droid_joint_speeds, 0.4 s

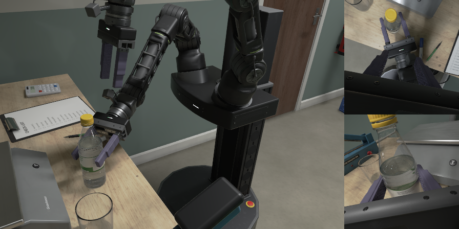R joints -52 71 -27 77 -4 -26 13, 694 287 99, 76 58 -28, 61 -79 0, 63. L joints -14 22 -5 70 -20 81 -162, 590 218 279, 19 1 -98, 13 -99 2, 60. Torso joints 578. Camera 827 916 581, -46 -74 -49, -86 51 3

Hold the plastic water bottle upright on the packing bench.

[0.00, -0.01, 0.00, 0.01, 0.00, -0.01, 0.00, 0.48, 0.00, 0.00, 0.00, 0.00, 0.00, 0.00, 0.00, 0.46, 0.000]
